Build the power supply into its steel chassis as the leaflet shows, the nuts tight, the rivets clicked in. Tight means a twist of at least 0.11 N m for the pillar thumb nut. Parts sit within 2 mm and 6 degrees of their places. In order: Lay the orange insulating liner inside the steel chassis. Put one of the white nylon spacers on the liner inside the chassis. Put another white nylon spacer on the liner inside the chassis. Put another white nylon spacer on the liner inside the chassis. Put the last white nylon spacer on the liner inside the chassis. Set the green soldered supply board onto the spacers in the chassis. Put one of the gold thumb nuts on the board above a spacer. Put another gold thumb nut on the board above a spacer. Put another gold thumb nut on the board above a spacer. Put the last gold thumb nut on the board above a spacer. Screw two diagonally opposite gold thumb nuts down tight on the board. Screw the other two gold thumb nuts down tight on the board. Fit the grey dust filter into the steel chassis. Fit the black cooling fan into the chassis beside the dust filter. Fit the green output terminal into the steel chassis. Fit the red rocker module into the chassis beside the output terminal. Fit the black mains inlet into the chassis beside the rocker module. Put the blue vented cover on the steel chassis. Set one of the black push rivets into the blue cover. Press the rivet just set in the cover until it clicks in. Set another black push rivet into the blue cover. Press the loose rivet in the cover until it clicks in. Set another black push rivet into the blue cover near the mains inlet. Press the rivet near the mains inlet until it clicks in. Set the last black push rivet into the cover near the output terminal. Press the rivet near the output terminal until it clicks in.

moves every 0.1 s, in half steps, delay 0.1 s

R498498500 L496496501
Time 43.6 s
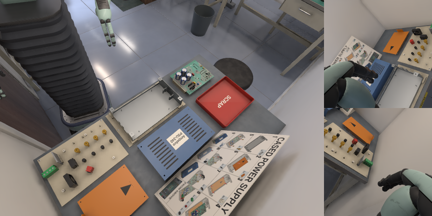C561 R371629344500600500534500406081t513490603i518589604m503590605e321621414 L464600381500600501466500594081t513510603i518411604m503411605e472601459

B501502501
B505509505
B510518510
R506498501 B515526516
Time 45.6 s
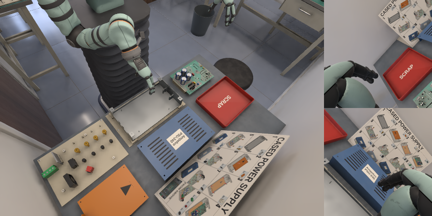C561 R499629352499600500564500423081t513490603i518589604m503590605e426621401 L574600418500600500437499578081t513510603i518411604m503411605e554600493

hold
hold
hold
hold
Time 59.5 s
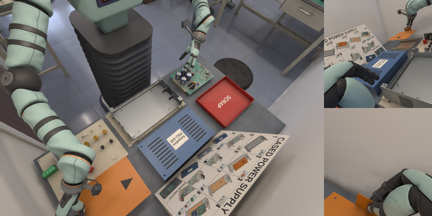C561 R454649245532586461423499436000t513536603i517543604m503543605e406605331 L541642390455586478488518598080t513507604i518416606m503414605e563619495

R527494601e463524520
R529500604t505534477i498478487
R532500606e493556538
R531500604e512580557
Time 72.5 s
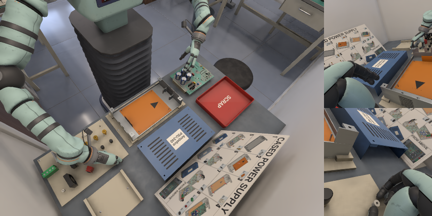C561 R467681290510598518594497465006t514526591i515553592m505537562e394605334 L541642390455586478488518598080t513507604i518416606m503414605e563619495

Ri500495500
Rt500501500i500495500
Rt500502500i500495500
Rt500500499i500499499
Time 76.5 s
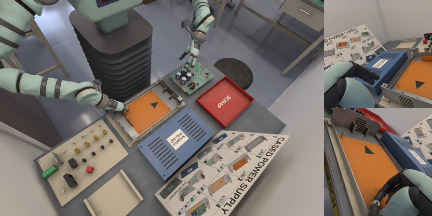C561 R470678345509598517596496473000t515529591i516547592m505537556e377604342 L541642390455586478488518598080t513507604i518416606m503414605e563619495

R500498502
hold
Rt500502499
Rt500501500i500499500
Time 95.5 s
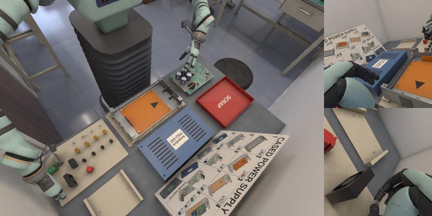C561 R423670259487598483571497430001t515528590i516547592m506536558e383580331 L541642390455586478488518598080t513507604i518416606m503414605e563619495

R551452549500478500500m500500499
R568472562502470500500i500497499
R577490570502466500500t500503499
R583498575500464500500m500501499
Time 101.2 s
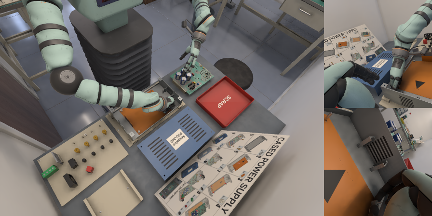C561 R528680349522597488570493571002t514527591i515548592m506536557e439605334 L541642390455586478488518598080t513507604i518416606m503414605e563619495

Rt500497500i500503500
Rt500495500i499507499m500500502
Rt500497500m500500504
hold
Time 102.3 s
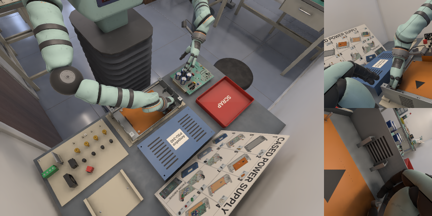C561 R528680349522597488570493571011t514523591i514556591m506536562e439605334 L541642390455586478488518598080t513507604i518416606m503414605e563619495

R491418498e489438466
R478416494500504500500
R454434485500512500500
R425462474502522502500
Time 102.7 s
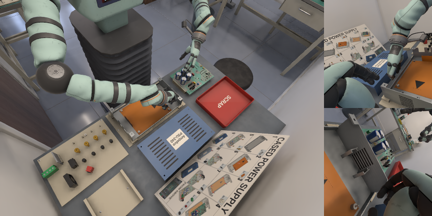C561 R526665348522597487571493570011t514523591i514556591m506536562e435593327 L541643390455586478488518598080t513507604i518416606m503414605e563619495

R406484468502528502500
R401492467502528502500
R400496467502528502500
R401498467500530502500
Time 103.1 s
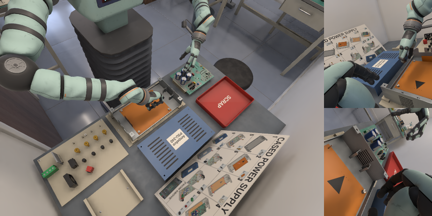C561 R507660341519597484583493555011t514523591i514556591m506536562e417584323 L541642390455586478488519598080t513507604i518416606m503414605e563619495

R403500466500530502500
R403498465500528502500
R403498465500528502500
R403498466500528502500
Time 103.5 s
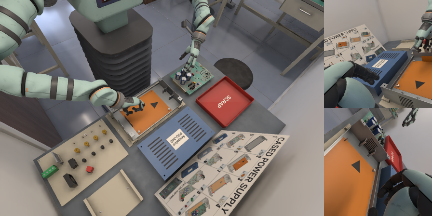C561 R485660333514597481594494535011t514523591i514556591m506536562e395583326 L541642390455586478488518598080t513507604i518416606m503414605e563619495

R403498466500528502500
R403498465500528502500
R403498465500528502500
R403498466500528502500
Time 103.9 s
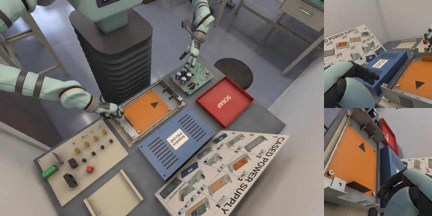C561 R460660324507597479599495511011t514523591i514556591m506536562e374575336 L541642390455586478488518598080t513507604i518416606m503414605e563619495

R403498466500530502500
R403500465500530502500
R418512470500524502500
R443534479500518502500
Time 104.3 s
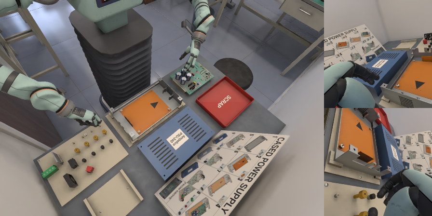C561 R439661316501598479599496489011t514523591i514556591m506536562e364569344 L541642390455586478488518598080t513507604i518416606m503414605e564619495

R467548488500510500500
R487550496
R498536502
R501514504
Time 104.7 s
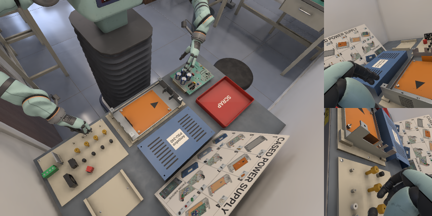C561 R433670314500598479598496483011t514523591i514556591m506536562e363576345 L541642390455586478488518598080t513507604i518416606m503414605e564619495

hold
hold
hold
hold
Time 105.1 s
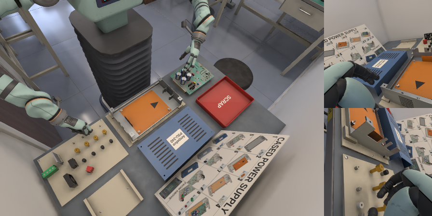C561 R433672314500598479598496483011t514523591i514556591m506536562e362578345 L541642390455586478488518598080t513507604i518416606m503414605e564619495

hold
R502496502
hold
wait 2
R500516502
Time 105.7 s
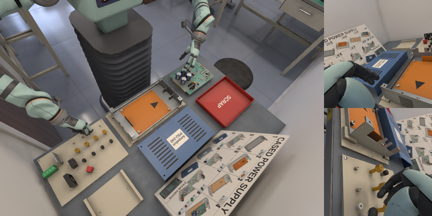C561 R433672314500598479598496483011t514523591i514556591m506536562e363578345 L541642390455586478488518598080t513507604i518416606m503414605e564619495

R500536502500500502500
R498536502
R500526502
R500514502
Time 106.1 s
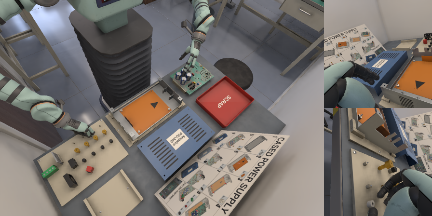C561 R433679314499598479599497483011t514523591i514556591m506536562e364583345 L541642390455586478488518598080t513507604i518416606m503414605e564619495

hold
hold
R498498502t500503500i500498500
Rt500505500i500496501
R501498504
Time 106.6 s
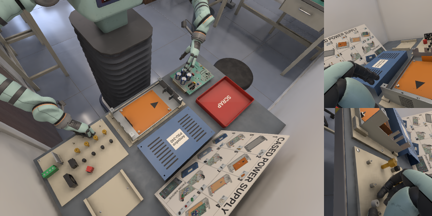C561 R433681314499598479598497483010t514523590i514556591m506536562e364585345 L541642390455586478488518598080t513507604i518416606m503414605e564619495

Ri500495500
Ri500495500
Rt500501500i500495500
Rt500501500i500495500
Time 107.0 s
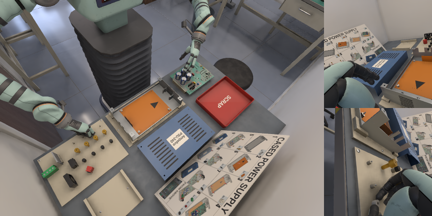C561 R433681315499598479598497483002t514528590i515550591m506536562e364586345 L541642390455586478488518598080t513507604i518416606m503414605e564619495

Rt500503500i500495500
Rt500500499i500499499
R498494500t501502498i501499498m500500498
R498470500m500500497
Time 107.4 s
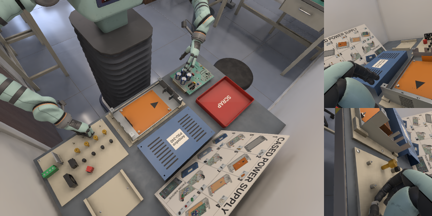C561 R433681315499598479598497483001t514528591i515547592m506536562e364585345 L541642390455586478488518598080t513507604i518416606m503414605e564619495

R500442502i500498499
R501430504t500502500i500498500m500500497
R506430507
R523438522500492500500
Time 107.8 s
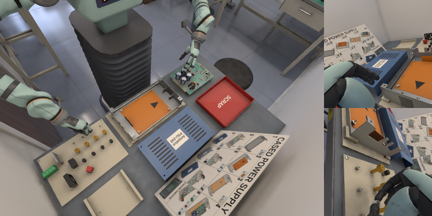C561 R433671314499598479599497483001t515528590i516547591m506536559e363576345 L541642390455586478488518598080t513507604i518416606m503414605e564619495

R540450539500484500500
R557470552500478500500
R572488563500474500500
R577496568500474498500
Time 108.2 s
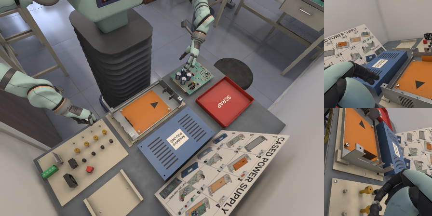C561 R444661323501598479600498496001t515528590i516547591m506536558e366572342 L541642390455586478488518598080t513507604i518416606m503414605e564619495

R577496568502472498500
R577496568502472500500
R577496568500472500500
R577496568500472500500
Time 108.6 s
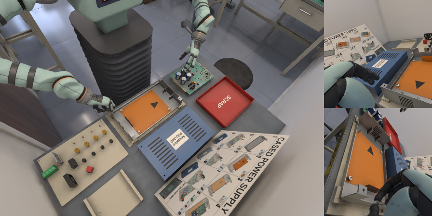C561 R459661336506598480599497514001t515528590i516547591m506536558e372580337 L541642390455586478488518598080t513507604i518416606m503414605e564619495

R577496568500474500500
R575498568500474500500
R575498568502472498500
R577496568502472498500
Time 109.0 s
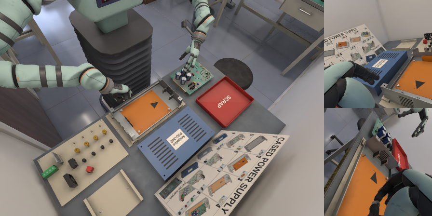C561 R479661353510598481593497537001t515528590i516547591m506536558e390594331 L541642390455586478488518598080t513507604i518416606m503414605e564619495

R577496566500474500500
R575496567500474500500
R572500565500474500500
R562512555500476500500i500497499m500501499
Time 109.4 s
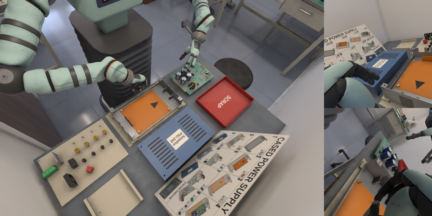C561 R497661367514598484583497555001t515528590i516547591m506536558e412601328 L541642390455586478488518598080t513507604i518416606m503414605e564619495

R547526541500482498500t500503499
R526538525502490498500
R506546511m500500499
R498546502
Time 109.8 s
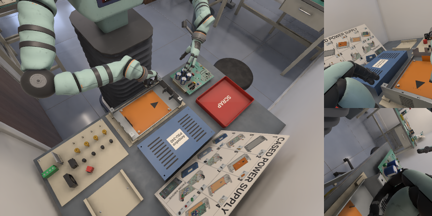C561 R506668375516598486576497564001t514529590i515547592m506537557e421607331 L541642390455586478488518598080t513507604i518416606m503414605e563619495

R498542500
R498524500
Rm500500501
hold
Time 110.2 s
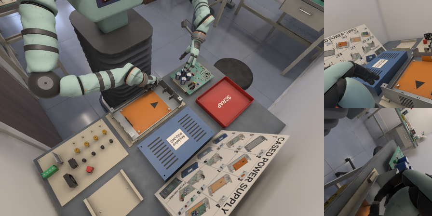C561 R506675375516598486576497564001t514529590i515547592m506537556e421610333 L541642390455586478488518598080t513507604i518416606m503414605e563619495

hold
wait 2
R496498499
hold
hold
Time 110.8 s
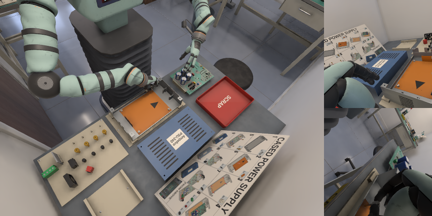C561 R506675375516598486577497564001t514529590i515547592m506537557e420610333 L541642390455586478488518598080t513507604i518416606m503414605e563619495

hold
R499498504498500498500
R499498504497500495500
hold
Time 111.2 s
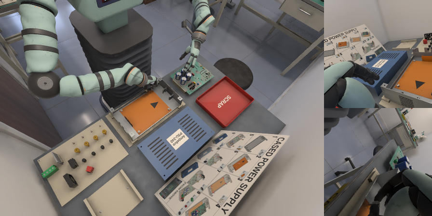C561 R506676375517597485577496564001t514529590i515547592m506537557e420611333 L541642390455586478488518598080t513507604i518416606m503414605e563619495

R498500502
R500504502
R500506500
R498504500
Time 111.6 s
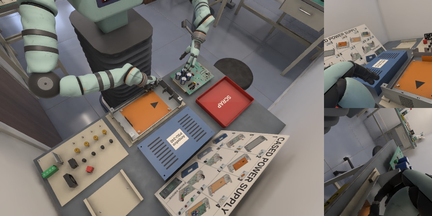C561 R506677375518597485576496564001t514529590i516547592m506537557e419612334 L541642390455586478488518598080t513507604i518416606m503414605e564619495

hold
hold
hold
R498502500500500498500
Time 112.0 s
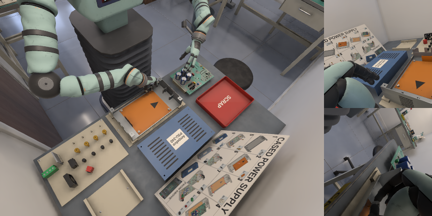C561 R506677375518597485576496564001t514529590i515547592m506537557e419612334 L541642390455586478488518598080t513507604i518416606m503414605e564619495

R498508500497500496500
R496510501497500496500
R496508501497500496500
R498504500
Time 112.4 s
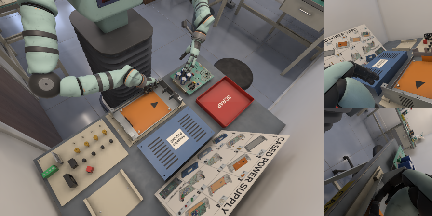C561 R506679375521596483576495564001t514529590i515547592m506537557e418614336 L541642390455586478488518598080t513507604i518416606m503414605e563619495

hold
hold
R498498502t501502499 L509496513515478483500t500501500i500498499m500499500e498500500
Rt500501500i500499500 L519496525532454467500e500502492
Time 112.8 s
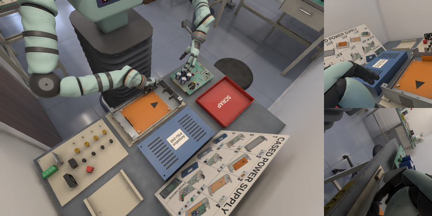C561 R506680375521596483576495564001t514529590i515547592m506537557e418615336 L542643390457588479486517598080t513507604i518416606m503414605e564619495

Rt500499500i500501500 L524496526537444460500e504506471
Rt500498500i500502500 L525500523535444460500
Rt500498500i500502500 L524512520530452465500
R500492500t500497500i500503500 L517526515523464473500
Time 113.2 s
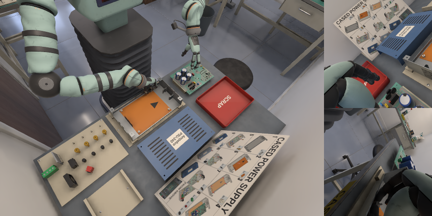C561 R506680375521596483576495564003t514527591i515548592m506537557e418615336 L548644396490599492451502587080t513508604i518417606m503414605e564620490

R500460500t500495501i499507500m500500502 L510542510513480485500
R498428500t500497500m500500503 L503554505505494495500
R498414502m500500504 L499554504
R498412502 L498544502
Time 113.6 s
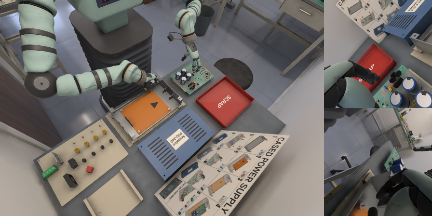C561 R506669375521596483576495564010t514523591i515554592m506537559e418611334 L551654398500600500440500580080t513508604i518417606m503413605e560625486

R498412502 L498526502
R498414498m499500501
R487418486504504499500
R474426473510510500500
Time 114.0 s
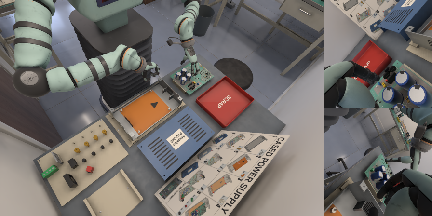C561 R505651375521596483577495564010t514524591i514555592m505537562e419601328 L551659398500600500440500580080t513508604i518417606m503413605e559626488

R455454450519520502500m500500501
R439480429527530501500
R429494422531534500500
R429498422529532502500
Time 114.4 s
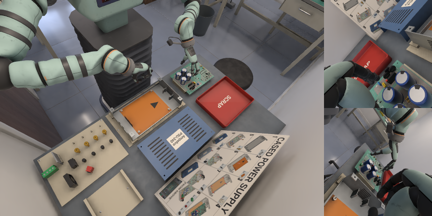C561 R494642363519598495587486548010t514523590i514555592m505537562e404589325 L551659398500600500440500580080t513508604i518417606m503413605e559626488

R431500422529530502500
R433500422529532502500
R433498422529534500500
R431498422529532500500
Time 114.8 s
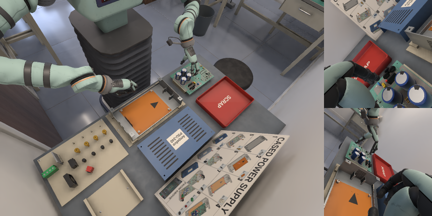C561 R477642343519597515596478517010t514523590i514556592m505537562e381574331 L551659398500600500440500580080t513508604i518417606m503413605e559626488

R429500422529532502500
R430498424529532502500
R432498424529532500500
R434498426529530500500e465510528
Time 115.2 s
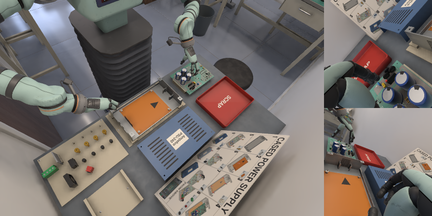C561 R461642326524592531597479488010t514523590i514556592m505537562e370573339 L551659398500600500440500580080t513508604i518417606m503413605e559626488

R442498436525526501500e472522524
R453500450520522500500e483520516
R472498473512514500500e490512510
hold
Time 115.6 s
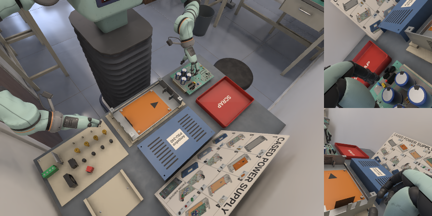C561 R451643315530586540594482470010t514523590i514556592m505537562e365577342 L551659398500600500440500580080t513508604i518417606m503413605e559626488

hold
hold
hold
hold
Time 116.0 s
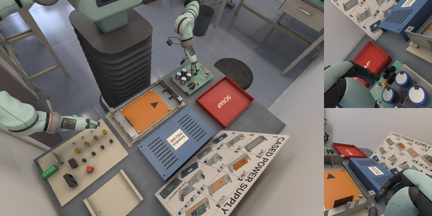C561 R451643315530586540594482470010t514523590i514556592m505537562e365577343 L551659398500600500440500580080t513508604i518417606m503413605e559626488

R501498504
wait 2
L501518504
L503538504
L502538502
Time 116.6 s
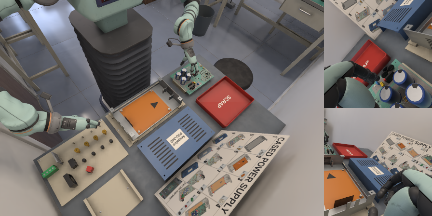C561 R451643315530586540594482470010t514523590i514556592m505537562e365577343 L551662398500600500440500580080t513508604i518417606m503413605e558626488

L500530502
L500516502
hold
hold
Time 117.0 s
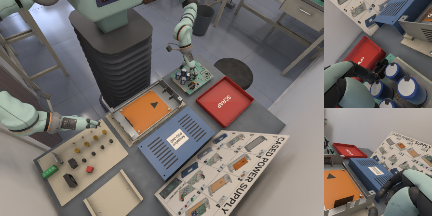C561 R451643315530586540594482470010t514523590i514556592m505537562e365577343 L551668398500600500440500580080t513508604i518417606m503413605e557627489

hold
Lt500496500i500500499m500504499
Li500500499m500504499
Lt500495500i500500499m500505500
Lt500495500i500494498m500506500
R501496504 Lt500494500m500506500
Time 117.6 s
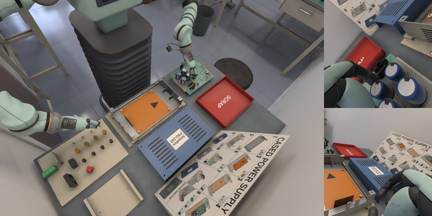C561 R451643315530586540594482470010t514523590i514556592m505537562e365577343 L551668398500600500440500580073t513504604i518420607m504417605e557627489

L499498504t500499500m500505500
Lm500505500
Lt500493500i501500500m500502500
R500498502 Lt501475499i500511502m500507500
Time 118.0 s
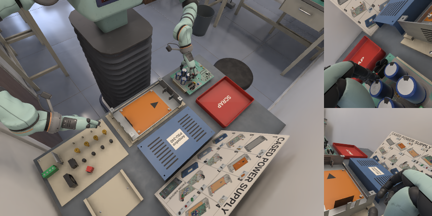C561 R451643315530586540594482470010t514523590i514556592m505537562e365577343 L551668398500600500440500580069t513501604i517417606m504423605e557627490

Lt502460494i499521502m500512499
Lt502457492i499524501m500516498
Lt502457490i499523500m500517497
Li499521500
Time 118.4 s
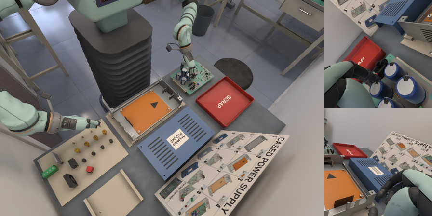C561 R451643315530586540594482470010t514523590i514556592m505537562e366577342 L551668398500600499440501580062t513498605i518423607m503424605e557627490

Li499520500
Li499520500m501515498
hold
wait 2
L500484502
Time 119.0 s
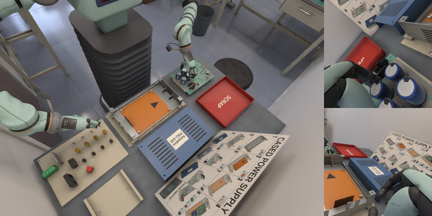C561 R451643315530586540594482470010t514523590i514556592m505537562e366577342 L551668398500600499440501580062t513498605i519423608m502425605e557627490

L500456502e516490491
L493438495
L481432486
L461446469
